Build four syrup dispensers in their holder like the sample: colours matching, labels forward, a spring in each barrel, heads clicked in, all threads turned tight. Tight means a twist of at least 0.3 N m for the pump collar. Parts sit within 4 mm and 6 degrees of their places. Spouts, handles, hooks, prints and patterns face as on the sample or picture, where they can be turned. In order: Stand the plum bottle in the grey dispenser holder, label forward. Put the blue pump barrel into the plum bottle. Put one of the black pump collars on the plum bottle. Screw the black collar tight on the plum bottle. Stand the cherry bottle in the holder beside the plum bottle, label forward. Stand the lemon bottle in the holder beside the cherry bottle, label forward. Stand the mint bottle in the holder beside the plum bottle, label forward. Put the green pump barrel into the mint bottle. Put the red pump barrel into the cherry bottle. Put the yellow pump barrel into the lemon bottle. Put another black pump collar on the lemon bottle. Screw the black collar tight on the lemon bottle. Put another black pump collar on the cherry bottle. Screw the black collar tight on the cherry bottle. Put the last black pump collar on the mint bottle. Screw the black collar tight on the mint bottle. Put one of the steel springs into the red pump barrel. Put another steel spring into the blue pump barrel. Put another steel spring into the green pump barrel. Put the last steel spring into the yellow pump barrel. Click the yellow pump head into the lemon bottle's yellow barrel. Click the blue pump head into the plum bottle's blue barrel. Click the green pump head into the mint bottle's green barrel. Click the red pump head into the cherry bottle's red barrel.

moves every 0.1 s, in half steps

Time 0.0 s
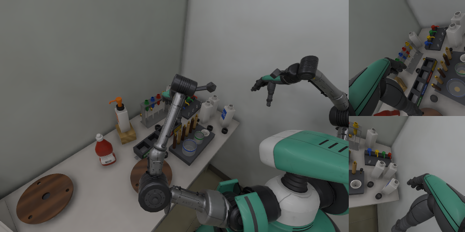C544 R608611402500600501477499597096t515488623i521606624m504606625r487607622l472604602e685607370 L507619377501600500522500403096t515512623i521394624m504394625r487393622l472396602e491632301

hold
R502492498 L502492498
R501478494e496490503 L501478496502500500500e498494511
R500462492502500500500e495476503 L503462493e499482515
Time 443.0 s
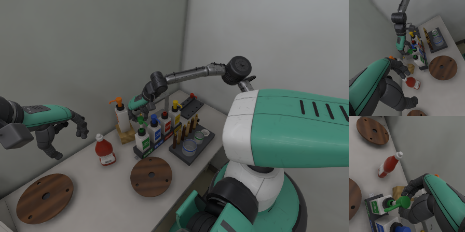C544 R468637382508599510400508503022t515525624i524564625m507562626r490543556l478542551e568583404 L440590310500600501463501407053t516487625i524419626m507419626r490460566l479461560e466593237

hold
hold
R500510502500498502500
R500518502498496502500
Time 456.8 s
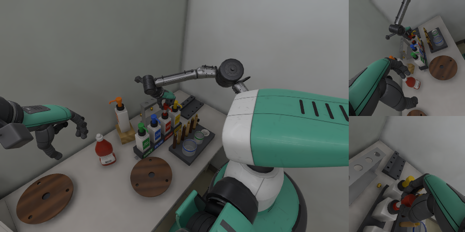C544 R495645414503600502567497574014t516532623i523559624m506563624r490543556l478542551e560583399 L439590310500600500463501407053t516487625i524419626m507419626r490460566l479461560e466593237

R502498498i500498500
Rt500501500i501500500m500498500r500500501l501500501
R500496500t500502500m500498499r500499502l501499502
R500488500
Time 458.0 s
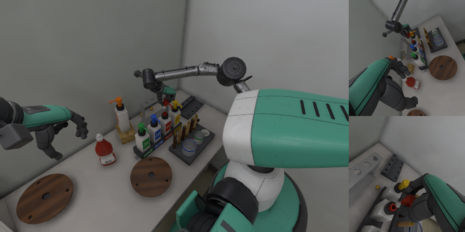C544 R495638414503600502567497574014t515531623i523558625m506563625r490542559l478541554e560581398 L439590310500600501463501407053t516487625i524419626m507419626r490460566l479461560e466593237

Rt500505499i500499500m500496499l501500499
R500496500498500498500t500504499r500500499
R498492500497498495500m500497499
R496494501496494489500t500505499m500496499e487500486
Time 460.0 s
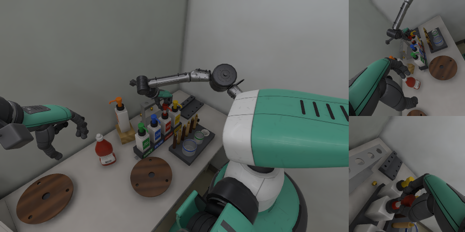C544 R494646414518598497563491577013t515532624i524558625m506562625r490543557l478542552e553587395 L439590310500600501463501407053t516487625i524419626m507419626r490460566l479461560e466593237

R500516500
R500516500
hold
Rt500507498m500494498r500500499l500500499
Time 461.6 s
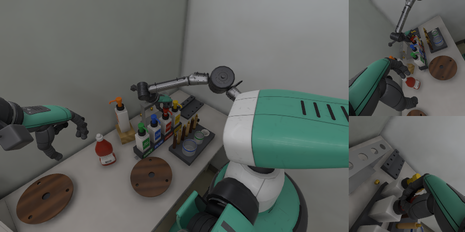C544 R494653415518598497563491577000t518542621i523551623m507557624r490543556l478542551e552590396 L440590309500600501463501407053t516487625i524419626m507419626r490460566l479461560e466593237

R499532496
R501532494
Rt502519491i497487495m500490496
hold
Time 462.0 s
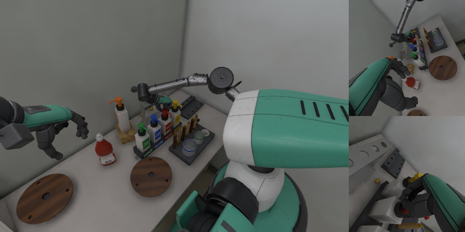C544 R494655415519598496563491577000t517547620i525552624m505551621r489543556l478542551e552591396 L440590310500600501463501407053t516487625i524419626m507419626r490460566l479461560e466593237

Rt502519491
R497514496i495487494m499491496
R493510504t500508496i496494497m500499499r500500502l500499501
R488504511500500498500t499486503i499509501m501514503r500499503l501498505
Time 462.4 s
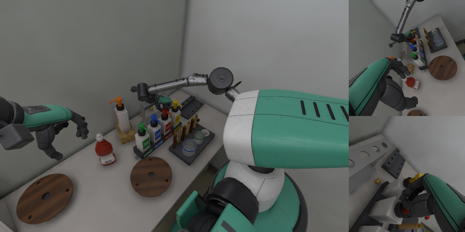C544 R494655416519598496563491577000t517547620i524553625m505552622r489543556l478541551e551591396 L440590309500600501463501407053t516487625i524419626m507419626r490460566l479461560e466593237

R486502511t498471504i500518501m502524503r501497509l500499505
R486500509t498469504i501518501m501522503r500498506l501499507
R491500506501500504500t498472502i500516500m500513501r500499504
R497498505502500508500t500490500r500500504l501499503
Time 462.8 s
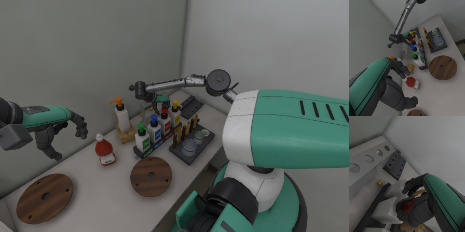C544 R491654417518598496563491577045t515514624i524574625m506575625r490541563l479539559e549593395 L439590309500600501463501407053t516487625i524419626m507419626r490460566l479461560e466593237

R498496502502500510500t500499500r500500505
R500490500502500512500t500504500r500499505
R502484500502500512500r500499502
R504478499503500514500r500500499
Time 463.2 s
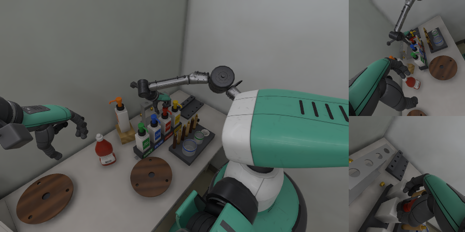C544 R491652418510599498564495577044t515517624i524576625m506576625r490540568l479539559e553590397 L439590310500600501463501407053t516487625i524419626m507419626r490460566l479461560e466593237

R504478499503500514500r500500498
R505478497502500512500
R512486489502500510500
R517492484502500508500
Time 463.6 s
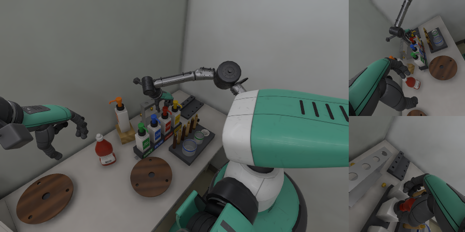C544 R493648416501600500564499577044t515517624i524576625m506576625r490540567l479539559e558586399 L439590310500600501463501407053t516487625i524419626m507419626r490460566l479461560e466593237

R521496483e524480505
R518496486500500502500
R510496490
hold
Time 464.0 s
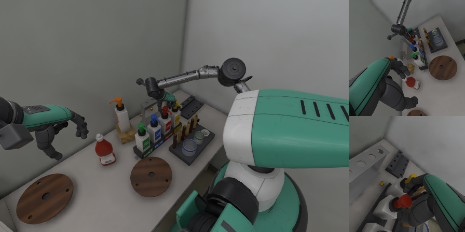C544 R495648413500600500564500577044t515517624i524576625m506576625r490540567l479539559e562583400 L440590309500600501463501407053t516487625i524419626m507419626r490460566l479461560e466593237

hold
hold
R500498502t500503500i500498500m500497500
R501496504t500505500i500495500m500495500
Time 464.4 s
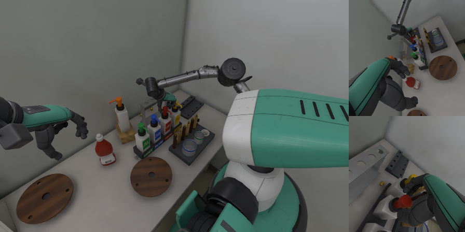C544 R495647414500600500564500577041t515518624i524575625m506575625r490540567l479539559e562583400 L439590310500600501463501407053t516487625i524419626m507419626r490460566l479461560e466593237

R501496504m500495500
Rt500504500i500496500m500495500
Rt500503500i500496500m500495500
Rt500503500i500496500m500495500
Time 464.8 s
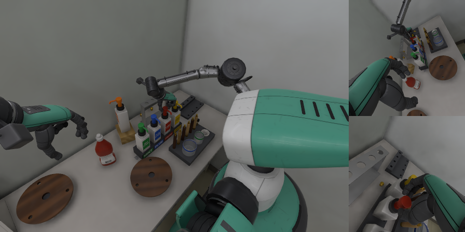C544 R495647414500600500564500577030t515523624i524569625m506568625r490540567l479539559e562583400 L439590310500600501463501407053t516487625i524419626m507419626r490460566l479461560e466593237

R502506500t500504500i500496500m500495500
R502510500t500504500i500496500m500495500
R500514500t500499500i500496500m501500500
R500518500i500496500m500501500
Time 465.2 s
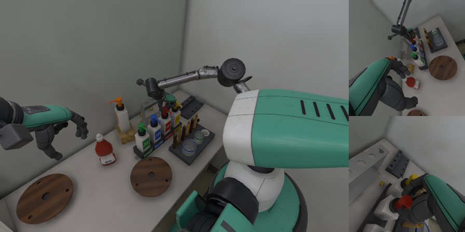C544 R495649414500600500564500577026t515524624i524565625m506565626r490540567l479539559e562583401 L440590309500600501463501407053t516487625i524419626m507419626r490460566l479461560e466593237

R500518500t500502500i499500500m500498500
R500514500t501515497i499495499m500492498r500500498l500500499
Rt502527492i498490497m499487495r500500497l500500497
Rt500499500i500499500m500498500r500501500l500500501
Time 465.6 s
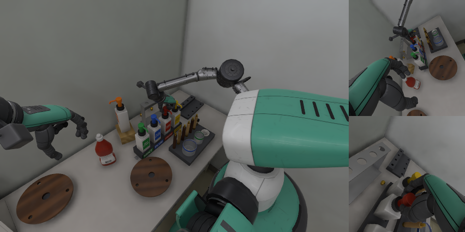C544 R495652414500600500564500577013t516533623i523561625m506561625r490540564l479539558e561585401 L439590310500600501463501407053t516487625i524419626m507419626r490460566l479461560e466593237

Rt500501500i500499500m500497499r500500501l500500501
Rt501514496i499494498m500492497r500501499l500501500
Rt503528489i498488495m499487494r500500497l501500497
Rt503530487i498487495m499486493l501501497
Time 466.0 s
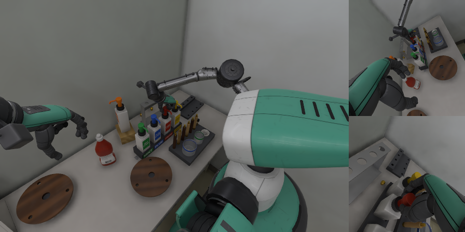C544 R495652414500600500564500577012t516533623i523560624m505561625r490541563l479539557e561585401 L439590310500600501463501407053t516487625i524419626m507419626r490460566l479461560e466593237

Ri498486495m499484493r500500497
Rt502523491i498489496m500487494l500500498
Rt501509497i499495498m501494498r500500499l500499500
Rt500499500i500501500m501500500r500500502l500499501
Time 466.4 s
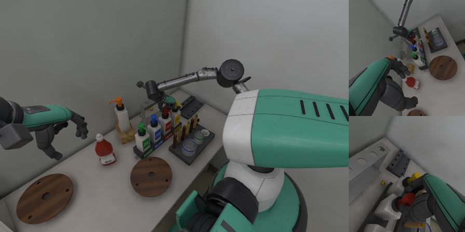C544 R495652414500600500564500577013t516532623i523560624m506561625r490540561l479539556e561585401 L439590310500600501463501407053t516487625i524419626m507419626r490460566l479461560e466593237

Rt500499500i500501500m500501500r500500502
Rt500499500i500502500m499502500
Rt500499500i500502500m500503500
Rt500496500i500505500m500505500
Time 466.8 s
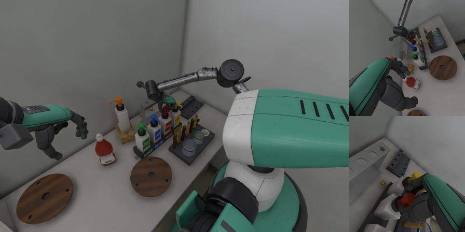C544 R495652414500600500564500577017t516530623i523562625m505563625r490540563l479539557e561585401 L439590310500600501463501407053t516487625i524419626m507419626r490460566l479461560e466593237

Rt499490500i500509500m500509500r500500501l500500502
Rt499491501i500508501m501508500r500500502
Ri500506501
Rr500500502l500500501
hold
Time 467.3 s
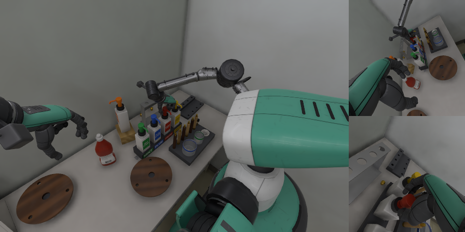C544 R495652414500600500564500577037t515520624i523572626m506572625r490540566l478539559e561585401 L439590310500600501463501407053t516487625i524419626m507419626r490460566l479461560e466593237

hold
Rl501500501
hold
R502496500
R502488500
R500476500498500502500
R500464500
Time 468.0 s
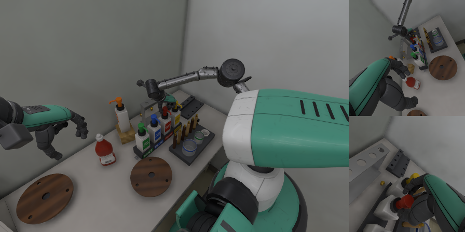C544 R495649414499600500564501577037t515520624i523572626m506573625r490540566l479539560e562584401 L439590310500600501463501407053t516487625i524419626m507419626r490460566l479461560e466593237

R502458500500500500500
R502460500
R500474500
R500490500
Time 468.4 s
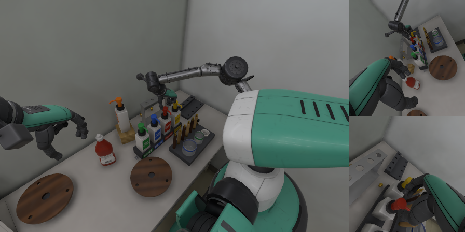C544 R496642414499600500564501577037t515520624i523572626m506573625r490540566l479539560e563581400 L439590309500600501463501407053t516487625i524419626m507419626r490460566l479461560e466593237

hold
hold
Rt500505500i501495500m500496500
Rm500495500
Rt500505500i500494500m500495500
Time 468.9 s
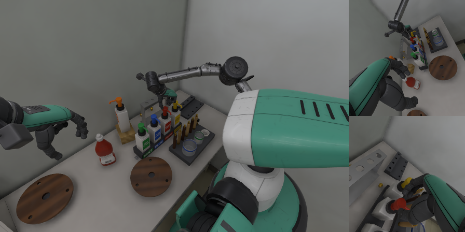C544 R496642414499600500564501577030t515524624i524569626m506569625r490540566l479539560e563581400 L439590310500600501463501407053t516487625i524419626m507419626r490460566l479461560e466593237

Rt500504500i500494500m500495500
Rt500504500i500494500m500495500
Rt500504500i500494500m500495500
Rt500505500i500494500m500495500
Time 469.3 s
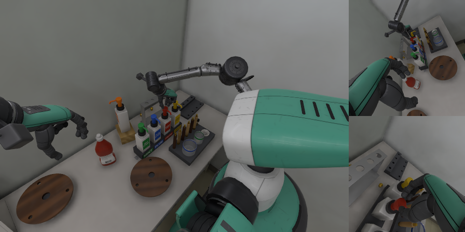C544 R496642414499600500564501577019t515528624i524562626m506563625r490540566l479539560e563581400 L439590310500600501463501407053t516487625i524419626m507419626r490460566l479461560e466593237

Rt500504500i500494500m500495500
Rt499505500i500494500m500495500
Rt499505500i500494500m500495500
Rt500505500i500494500m500495500
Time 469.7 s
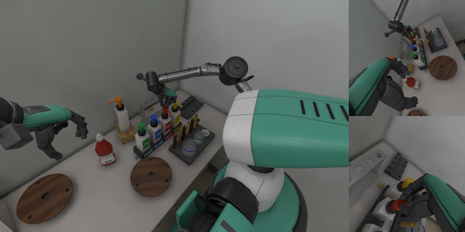C544 R496642414499600500564501577008t515533625i524555626m506558625r490540566l479539560e563581400 L439590310500600501463501407053t516487625i524419626m507419626r490460566l479461560e466593237

Rt500505500m500495500
Rt500505500m500495500
Rt500505500
Rt500502499i499499499m500499499
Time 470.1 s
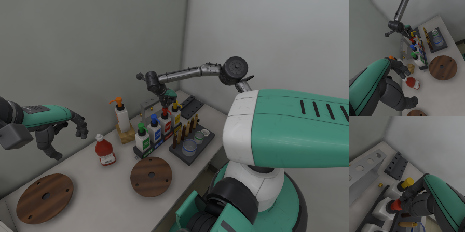C544 R496642414499600500564501577000t515540625i524551626m506551626r490540566l479539560e563581400 L439590310500600501463501407053t516487625i524419626m507419626r490460566l479461560e466593237

Rt501509497i498495498m499495498r500500498l500500499
R500500500t502519492i497491496m499491495r500500497l500500497
Rt502516494i498493497m499492496l501500497
Rt501506498i499497499m500498499r500500497l501501497
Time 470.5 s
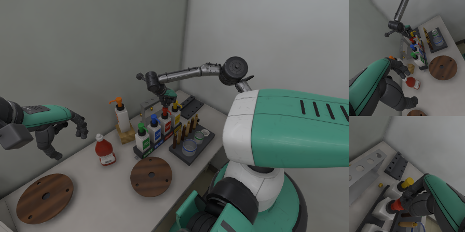C544 R496642414499600500564501577000t515543623i523549625m506549624r490540564l479539557e563581400 L439590310500600501463501407053t516487625i524419626m507419626r490460566l479461560e466593237

R500500498t501502500i500499500m500499500r500500497l501501497
Rr500500497
Ri500498499r500501498l500501498
R502502500t500502499m500499499l499500500
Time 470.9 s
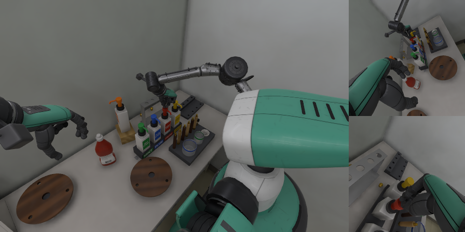C544 R495642414499600500564501577000t515542624i524550626m506550625r491541560l479540554e563582400 L439590310500600501463501407053t516487625i524419626m507419626r490460566l479461560e466593237

Rr499501501l500500501
R500502500t500503499
R500508500
R500514500
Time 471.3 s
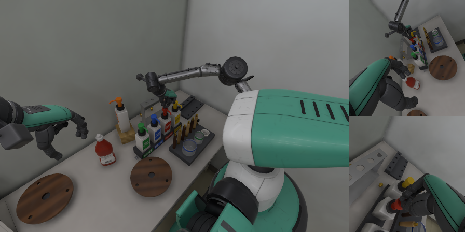C544 R495643414499600500564501577000t515542624i524550625m506550625r490541561l479540555e563582400 L439590310500600501463501407053t516487625i524419626m507419626r490460566l479461560e466593237

R502518500t501505498i499497499m500497499e498500498
R502526502t502516494i497492497m499492496r500500499
R502530502t503525488i496487494m499488493r500500498l500500499
R500532502t503526487i496487494m499488493r500501497l500500498
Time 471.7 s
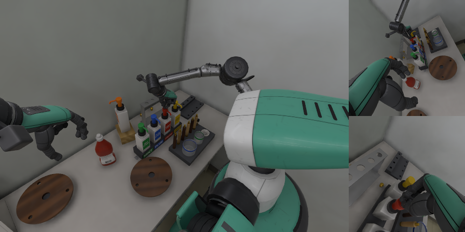C544 R495643414498600501564500577000t515544623i523549625m505548624r490541560l479540555e563581400 L440590309500600501463501407053t516487625i524419626m507419626r490460566l479461560e466593237

hold
Rm500490494r500501497l500501498
Rl500501498
Rr500501498
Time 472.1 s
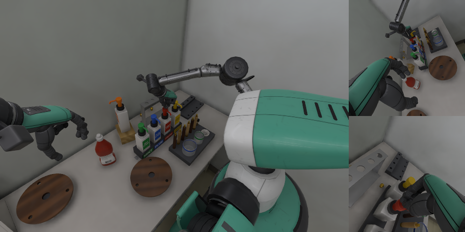C544 R495643414498600502564500577000t514545623i522548625m505548624r490542557l478541552e563582400 L440590309500600501463501407053t516487625i524419626m507419626r490460566l479461560e466593237

R502524498t504521490i498490495m500491495
R500508500t503506496i501502499m501502498r500499502l501500501
R500490502t501484501i502519501m501520501r500498506l501498505
R500476502t501473502i503524501m501525502
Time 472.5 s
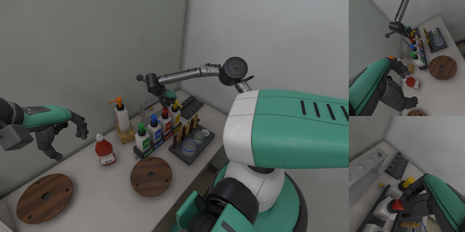C544 R495643414499600500564500577000t515544622i523554625m506553623r490541559l479540553e563582400 L439590309500600501463501407053t516487625i524419626m507419626r490460566l479461560e466593237

R502460502500498500500i501516501m501521502l500499503
R511446502502490502500i500511500m500511501r500500502l500500502
R519440504503482504500i499505500m500504500r500500502
R528446506502474502500r500500502l500500502e552466506
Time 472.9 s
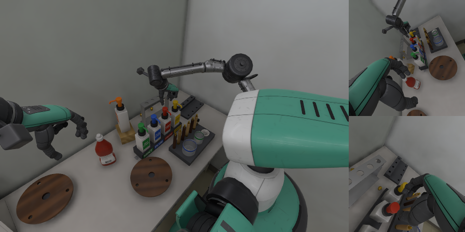C544 R497633415498600501558500581041t515518625i524574626m506575626r490541563l478539557e568577400 L439590309500600501463501407053t516487625i524419626m507419626r490460566l479461560e466593237

R533454510500468500500r500500502
R533456512500466500500l500500502
R533454512500466500500r500500501
R533454510500466500500r500499501l501500501
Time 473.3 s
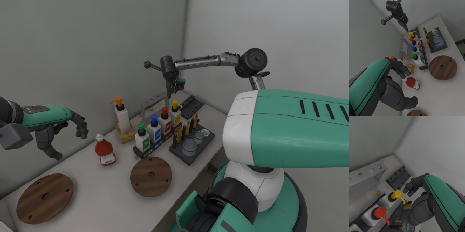C544 R504623417498600501537500593042t515518625i524575626m506575625r490541565l478539559e580572403 L439590310500600501463501407053t516487625i524419626m507419626r490460566l479461560e466593237

R530460508500470500500
R524470507500476500500
R515480505500484498500
hold
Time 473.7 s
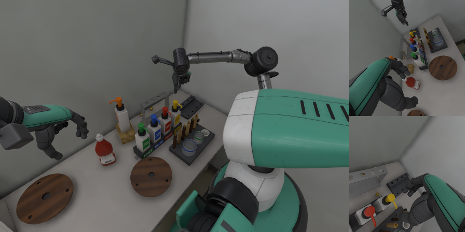C544 R509616419498600501520500598042t515518625i524575626m506575625r490540566l479539560e590572405 L440590310500600501463501407053t516487625i524419626m507419626r490460566l479461560e466593237

R500498500
hold
hold
hold
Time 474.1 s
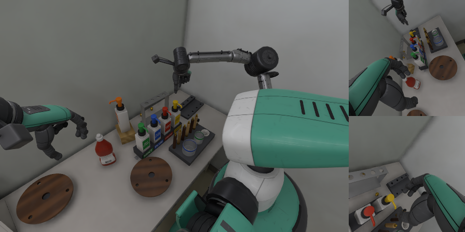C544 R509616419498600501519500598042t515518625i524575626m506575625r490540566l479539560e590572405 L439590309500600501463501407053t516487625i524419626m507419626r490460566l479461560e466593237

hold
hold
hold
hold
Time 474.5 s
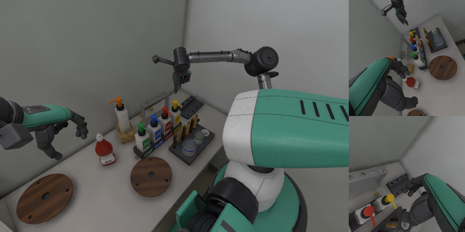C544 R509616419498600501519500598042t515518625i524575626m506575625r490540566l479539560e590572405 L439590310500600501463501407053t516487625i524419626m507419626r490460566l479461560e466593237

hold
hold
hold
hold
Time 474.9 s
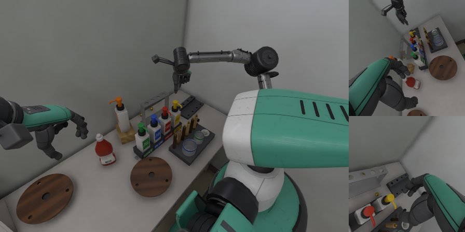C544 R509616419498600501519500598042t515518625i524575626m506575625r490540566l479539560e590572405 L439590310500600501463501407053t516487625i524419626m507419626r490460566l479461560e466593237

done
